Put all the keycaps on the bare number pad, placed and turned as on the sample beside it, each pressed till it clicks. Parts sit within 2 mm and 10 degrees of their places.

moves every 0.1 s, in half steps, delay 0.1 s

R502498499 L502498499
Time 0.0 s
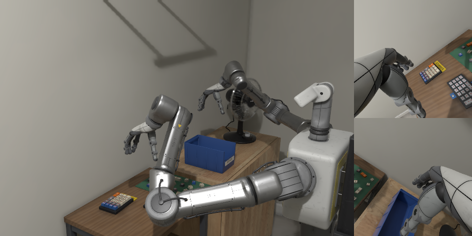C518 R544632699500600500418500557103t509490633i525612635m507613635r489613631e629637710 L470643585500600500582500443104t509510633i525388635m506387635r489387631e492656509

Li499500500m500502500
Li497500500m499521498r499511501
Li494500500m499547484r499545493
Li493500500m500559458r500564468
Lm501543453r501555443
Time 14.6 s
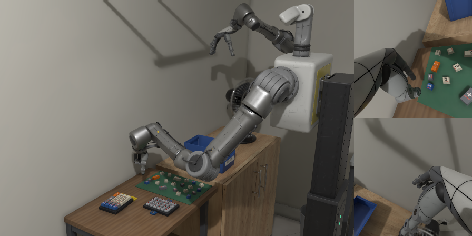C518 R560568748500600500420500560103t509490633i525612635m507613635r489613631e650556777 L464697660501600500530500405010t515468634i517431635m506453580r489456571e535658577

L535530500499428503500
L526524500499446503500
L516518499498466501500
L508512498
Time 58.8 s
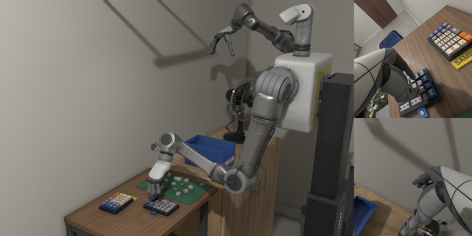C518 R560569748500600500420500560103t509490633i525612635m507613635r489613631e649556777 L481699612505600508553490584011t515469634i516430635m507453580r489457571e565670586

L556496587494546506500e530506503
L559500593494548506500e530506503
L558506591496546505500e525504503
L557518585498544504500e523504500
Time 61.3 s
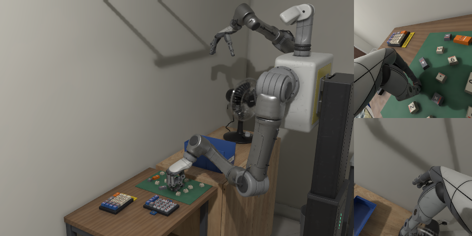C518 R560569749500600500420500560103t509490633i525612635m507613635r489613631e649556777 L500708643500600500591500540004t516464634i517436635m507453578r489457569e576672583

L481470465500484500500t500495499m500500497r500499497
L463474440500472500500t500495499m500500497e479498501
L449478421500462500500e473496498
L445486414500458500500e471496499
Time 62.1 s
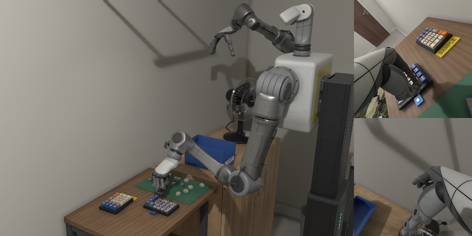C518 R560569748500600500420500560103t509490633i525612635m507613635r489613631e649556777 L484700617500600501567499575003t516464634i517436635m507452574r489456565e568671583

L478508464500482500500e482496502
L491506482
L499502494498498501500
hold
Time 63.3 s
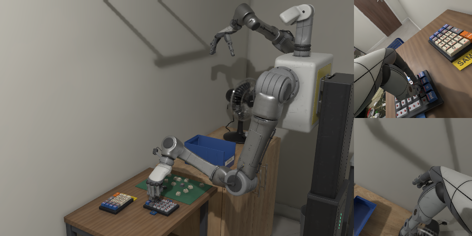C518 R560569748500600500420500560103t509490633i525612635m507613635r489613631e649556777 L479703609500600500553500585004t516464634i517436635m507452574r489456565e565670583

Lt500501500i500499500m500500501r500501500
Lm500500501r500501501
Lt500501500i500499500
Li500498500
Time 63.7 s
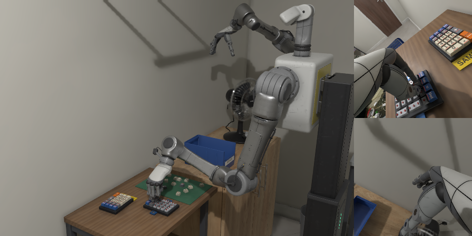C518 R560569749500600500420500560103t509490633i525612635m507613635r489613631e649556777 L479703609500600500553500585006t516466634i517435635m507452574r489456565e565670583

Lt500503500i500496500
Li500495500
L501498497
L501490497i499495501
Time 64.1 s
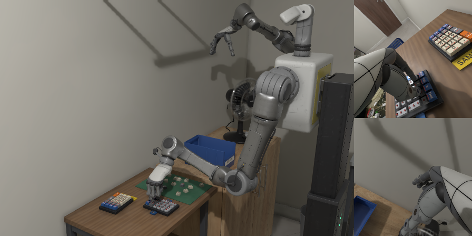C518 R560569749500600500420500560103t509490633i525612635m507613635r489613631e649556777 L479703609500600500553500585009t515468634i517433634m507452574r489456565e565670583

L502482499502500499500i499498501
L507484507510500494500i499500500m500500502r500500503
L515492517519500488500r500500504
L515500512514500492500i500501500m500500502r500500504
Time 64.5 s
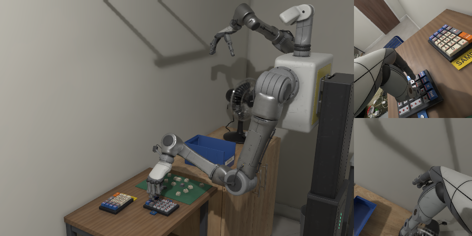C518 R560569748500600500420500560103t509490633i525612635m507613635r489613631e649556777 L480701610503600505553494584011t515469634i516430635m507452575r489456567e565670584

L508506505505500497500m500500502r500500503
L503512501m500500502
L502514499m500500502
L502510499m500500502r500500501
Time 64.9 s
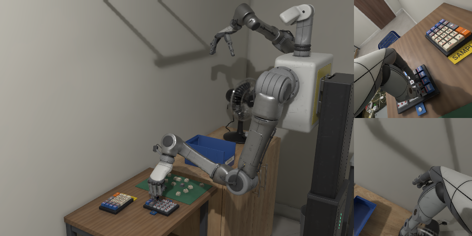C518 R560569749500600500420500560103t509490633i525612635m507613635r489613631e649556777 L482703612506599509553489584011t515469634i517430635m507453577r489456571e566671586

Lm500500502
hold
Li499499500m500500501
L502506499
L502496499
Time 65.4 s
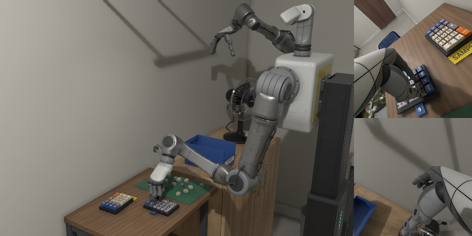C518 R561569749500600500420500560103t509490633i525612635m507613635r489613631e649556777 L482703612505599509553490584011t515469634i516431635m507453579r489456571e566671586

L502484499
L508478509500512500500
L518478522498528501500
L532486541498548501500e513502468
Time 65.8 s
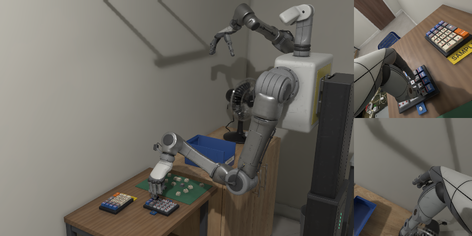C518 R560569749500600500420500560103t509490633i525612635m507613635r489613631e649556777 L482700613506599509556490582011t515469634i516430635m507453580r489456571e566671586

L543494558498566504500e519504455
L548498567498574504500e516502446
L549500568499578503500e503498440
L549500568500578504500e497494441
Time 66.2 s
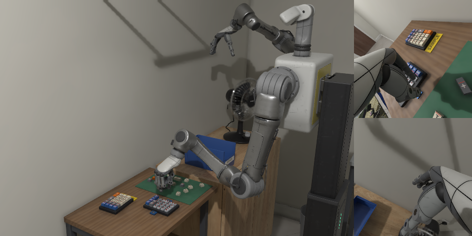C518 R561569748500600500420500560103t509490633i525612635m507613635r489613631e649556777 L491698625506600503586493550011t515469634i516430635m507453580r489456571e570671577

L551500567502578503500e494492448
L551502567502578503500e487490452
L551504567503576505500e477488455
L549512564505574504500
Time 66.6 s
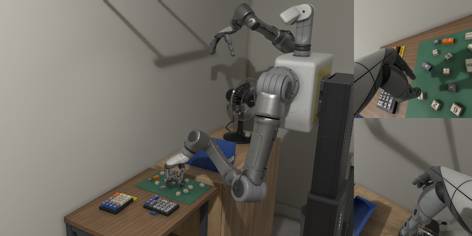C518 R560569748500600500420500560103t509490633i525612635m507613635r489613631e649556777 L501699640503600498600497494011t515469634i516430635m507453580r489456571e569670566

L546522559506570501500
L533528543504552500500
L520528525504532500500
L510518513503516501500
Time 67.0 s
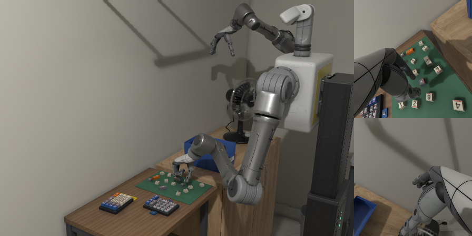C518 R560569748500600500420500560103t509490633i525612635m507613635r489613631e649556777 L510703653500600499585499448011t515469634i516430635m507453580r489456571e563667559

hold
hold
hold
L492506498
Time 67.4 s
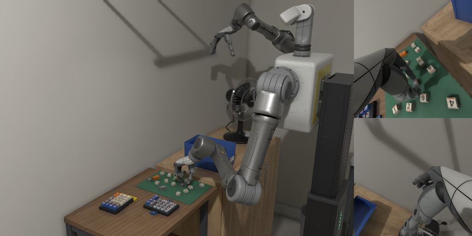C518 R560569748500600500420500560103t509490633i525612635m507613635r489613631e649556777 L512706654500600499582500442011t515469634i516430635m507453580r489456571e563667558

L483514499
L486514499
L493512500t500498500i500502500
L499506498t501495500i501505500
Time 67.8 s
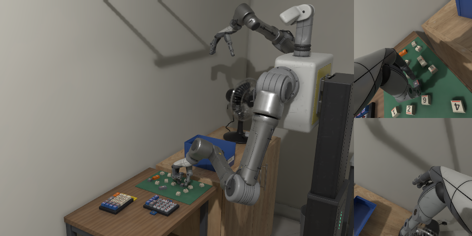C518 R560569749500600500420500560103t509490633i525612635m507613635r489613631e649556777 L509708655500600499582500442011t515469634i516430635m507453580r489456571e562667558

L501502497
Lt501495500i501505500
Lt501496500i500505500
Lt500499499i500502499
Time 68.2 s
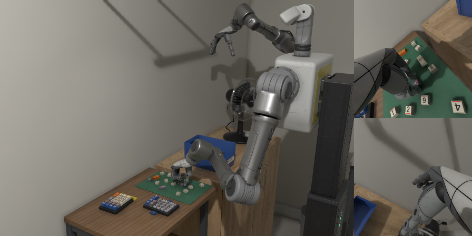C518 R560569748500600500420500560103t509490633i525612635m507613635r489613631e649556777 L509709655500600500582500442004t516464635i517434636m507453580r489456571e562667558

Lt500496498i500505498m500500498r500500498
Lm500500496r500500497
L502486499t501494499i501505499r500500497
L500472496m500500497r500500497
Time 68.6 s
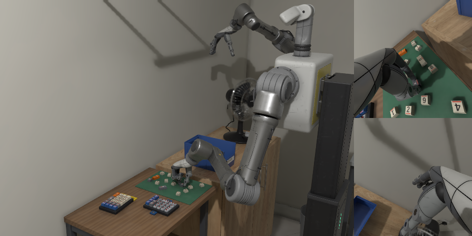C518 R560569749500600500420500560103t509490633i525612635m507613635r489613631e649556777 L509709655500600500582500442004t516464634i517436635m507452577r489456569e562667558

L491472485500514500500t500494499m500500497r500500497
L480478468500534500500t500495499e443460441
L464488442502558499500t500495499m500500498r500499498e408424400
L452492422502580499500
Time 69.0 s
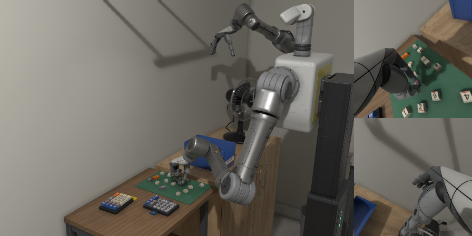C518 R561569749500600500420500560103t509490633i525612635m507613635r489613631e649556777 L506704650500600499570500429003t516463634i517435635m507452574r489456566e556663552

L445486414501588497500
L445480414501588497500
L448480419501582497500
L451482424501574497500e399344489
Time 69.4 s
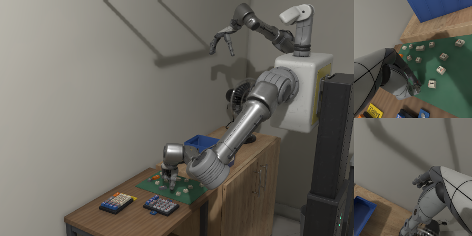C518 R560568748500600500420500560103t509490633i525612635m507613635r489613631e649556777 L495702633499600499513499401003t516463634i517435635m507452573r489455565e529633530

L450486427501570497500e427388512
L452492431501570497500
L460498440501564497500
L474502457501548497500
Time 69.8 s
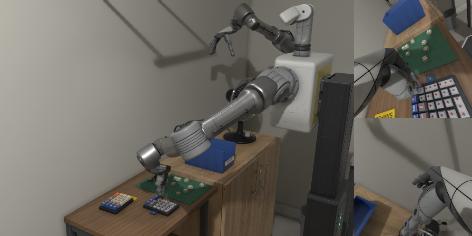C518 R560569748500600500420500560103t509490633i525612635m507613635r489613631e650556777 L483701616499600500457499410003t516463634i517435635m507452573r489455565e512608531

L484504474501530497500
L494502490
hold
L502498499
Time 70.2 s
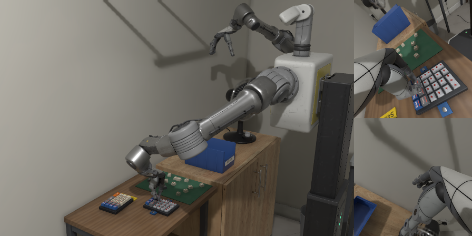C518 R560569748500600500420500560103t509490633i525612635m507613635r489613631e650556777 L481702613500600501445501416003t516463634i517435635m507452573r489455565e511609533

hold
L500500500
L498504501500498500500
L498506501500496500500
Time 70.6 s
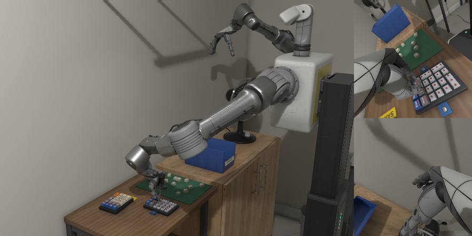C518 R560569748500600500420500560103t509490633i525612635m507613635r489613631e650556777 L481702613500600500445500416003t516463634i517435635m507452573r489455565e511609533

L500508500
L503506501
L504504500
Lt500497499i500503499
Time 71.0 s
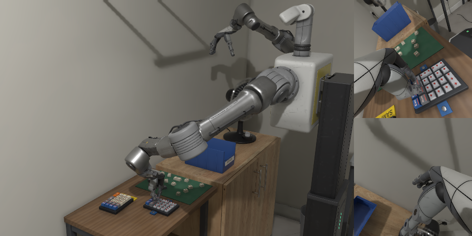C518 R560569748500600500420500560103t509490633i525612635m507613635r489613631e650556777 L480703613500600500447500415003t516463634i517435635m507452573r489455565e511610534

Lt500499500i500501500
L503502501t500501500i500499500
hold
Lt500501500i500499500
Lt500502500i500499500
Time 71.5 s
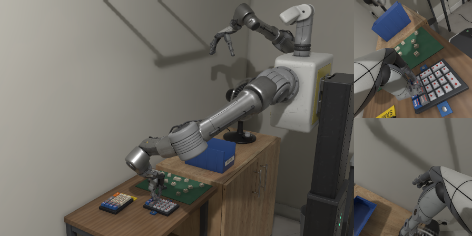C518 R560569748500600500420500560103t509490633i525612635m507613635r489613631e649556777 L481703613500600500447500415005t516464634i517434636m507452573r489455565e511610534

Lt499505500i499496500
Lt499506500i500496500
L502498499t499507500
L502488499i500499500
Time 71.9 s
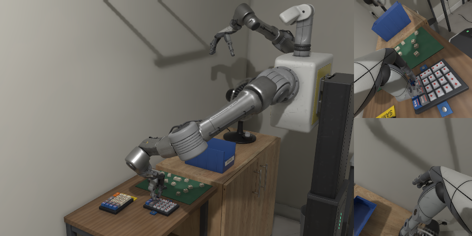C518 R560569748500600500420500560103t509490633i525612635m507613635r489613631e649556777 L481703613500600500447500415007t516465634i517431636m507452573r489455565e511610534

L499484494497500502500
L492486484486500508500t500499500m500500502r500501503
L490494480481500512500m500501504r500501504
L494502487m500502504r500501505
